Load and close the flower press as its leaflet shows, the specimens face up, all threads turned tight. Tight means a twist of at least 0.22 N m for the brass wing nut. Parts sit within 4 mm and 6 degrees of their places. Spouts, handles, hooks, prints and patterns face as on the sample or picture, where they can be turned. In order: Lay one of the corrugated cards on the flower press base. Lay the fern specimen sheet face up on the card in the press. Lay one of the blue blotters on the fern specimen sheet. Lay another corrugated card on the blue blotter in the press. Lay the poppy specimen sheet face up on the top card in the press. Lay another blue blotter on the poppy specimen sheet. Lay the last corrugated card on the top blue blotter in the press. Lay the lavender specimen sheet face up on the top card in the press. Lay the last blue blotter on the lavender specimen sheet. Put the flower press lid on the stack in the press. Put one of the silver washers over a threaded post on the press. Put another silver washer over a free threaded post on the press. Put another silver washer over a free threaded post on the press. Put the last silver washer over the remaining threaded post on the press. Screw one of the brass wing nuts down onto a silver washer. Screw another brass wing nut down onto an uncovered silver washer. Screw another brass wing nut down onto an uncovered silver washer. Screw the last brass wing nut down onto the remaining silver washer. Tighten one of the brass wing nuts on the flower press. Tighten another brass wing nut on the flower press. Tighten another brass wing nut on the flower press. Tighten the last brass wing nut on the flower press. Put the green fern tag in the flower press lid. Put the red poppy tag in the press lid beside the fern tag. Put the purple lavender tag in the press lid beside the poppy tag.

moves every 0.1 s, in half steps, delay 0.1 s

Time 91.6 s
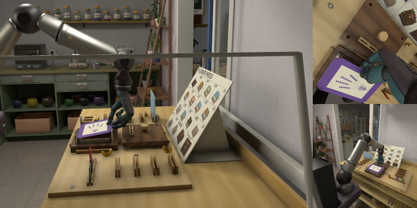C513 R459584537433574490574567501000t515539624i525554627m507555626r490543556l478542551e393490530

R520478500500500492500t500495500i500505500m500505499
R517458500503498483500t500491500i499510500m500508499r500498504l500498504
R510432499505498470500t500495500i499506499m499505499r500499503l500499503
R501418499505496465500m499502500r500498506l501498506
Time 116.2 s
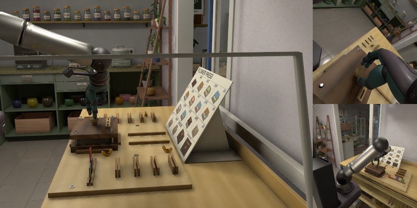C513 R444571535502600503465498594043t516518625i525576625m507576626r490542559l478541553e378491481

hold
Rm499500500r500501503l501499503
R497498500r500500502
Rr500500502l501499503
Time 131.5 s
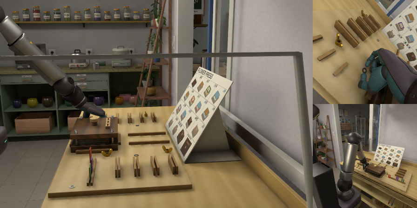C513 R438602573502600501592498538011t517529606i517566607m506543574r490540566l479539560e362486527

hold
hold
hold
hold
hold
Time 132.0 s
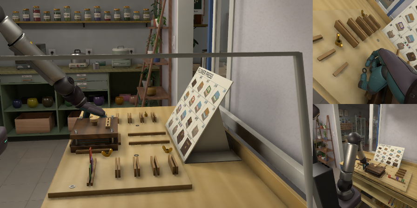C513 R438602573502600501592498538011t517528606i517566608m506543574r490540566l479539560e362486527

R497498497t500505500i500495500
R497500497
Ri501495500
Ri500495500
Ri500495500
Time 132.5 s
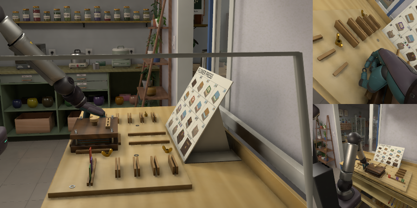C513 R438602573502600501592498538003t517533606i518560608m506543574r490540566l479539560e362486527

Ri500498500
Rt500500499i500498499m500500499r500500499l500500499
Rt501502498i501497498m500500497r500500497l500500497
Rl501500497
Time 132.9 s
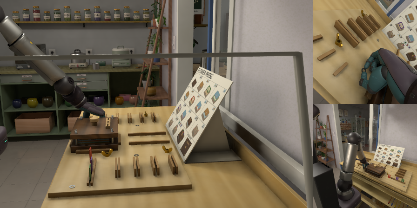C513 R438602573502600501592498538003t518533606i518558607m506543573r490540565l479539559e362486527

Rt500504499i500496499m500500497r500500497
Ri500496499m500500497r500500497l501501497
Rt500503499m500500497r500500497
Rm500500497r500500497l500500498
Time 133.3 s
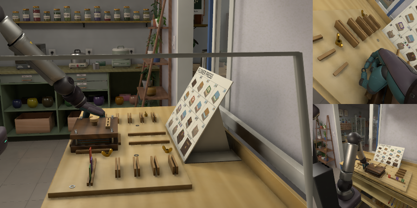C513 R438602573502600501592498538002t518533606i518558608m507544569r490540561l479540555e362486527

Rm500500497r500501497l500500498
hold
R499496499m500501497
R499488499r499501499l500501499
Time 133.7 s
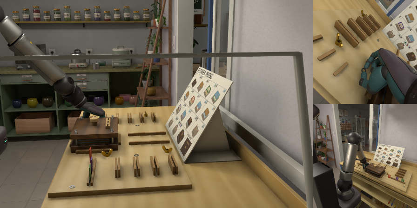C513 R438602573502600501592498538002t518533606i518558608m507544566r491541558l479540553e362486527

R500466497
R500440497500500497500
R495416489
R488404478501502499500r500501500
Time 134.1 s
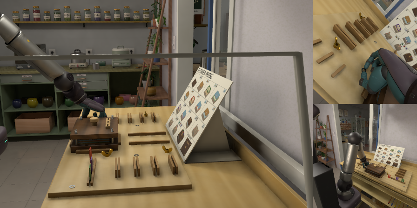C513 R438594572502600501593497538003t518533607i518558608m507545564r490542558l478541552e358484521

R476410457500504500500t500502499i501498499m500500501
R463428438500506500500m500500502r500500501l500500501e395480495
R456456425500508500500m500499503r500499502l500499502e391482524
R455478421500508500500t500503498i500496498
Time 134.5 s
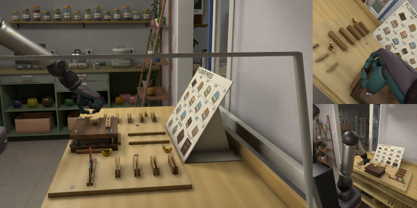C513 R433581564503600501594497535003t518533606i519558608m507544566r490542559l478541553e342481518

R461494430500508500500m500500501r500500501
R472502447
R482504467t500502499i501497499
R492502483
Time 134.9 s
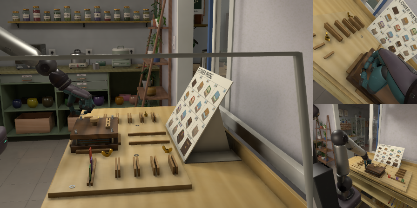C513 R428581555503600501595497532002t518533606i518558608m507544567r490541560l478540554e331480525

hold
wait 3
R499500499
R499502499
R499506499
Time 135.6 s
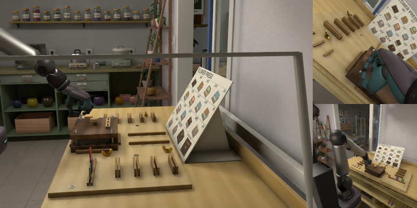C513 R428581554503600501595497532002t518533606i519558608m507544567r490541560l478540554e330480526

R499510499
R499512499
R499512499
R497512500
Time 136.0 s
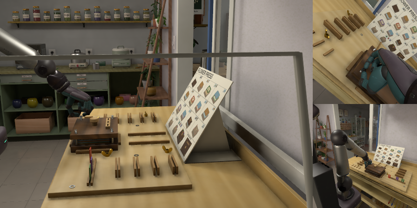C513 R428583554503600501595497532002t518533606i519558608m507544567r490541560l478540554e332480524

R497514500
R499514499
R499514499
R499512499
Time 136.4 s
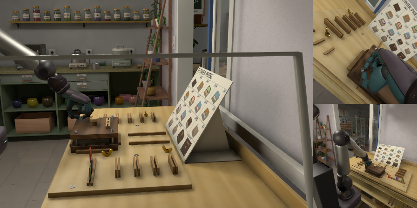C513 R428585554503600501595497532002t517533606i519558608m507544567r490541560l478540554e335480521

hold
R499498499
hold
hold
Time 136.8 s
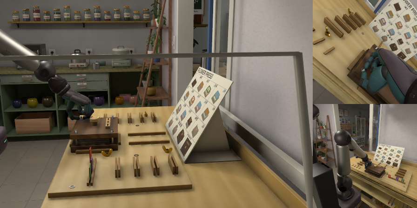C513 R428586554503600501595497532002t518533606i519558608m507544567r490541560l478540554e335480521

hold
hold
hold
R499498499t500501499i500498499
R499496499t500500499i500500499
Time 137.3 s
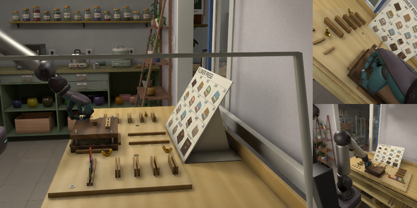C513 R428585554503600501595497532002t518533606i519558608m507544567r490541560l478540554e335480521

R499492499t500498500i500502500
R499484499t500495500i500505500
R499474499t500495501i499507500m500500502r500500502l500500501
R499466499t500497500m500499504r500499503l501499502
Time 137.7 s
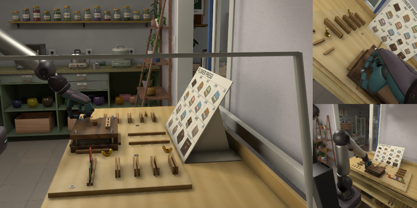C513 R428583554503600501595497531009t518529606i519563608m507544568r490541560l478540555e333480523

R499472499m500499505r500498503l501499504
Rm500500504r500499503
Rm500500503
Rr500500502l500500501
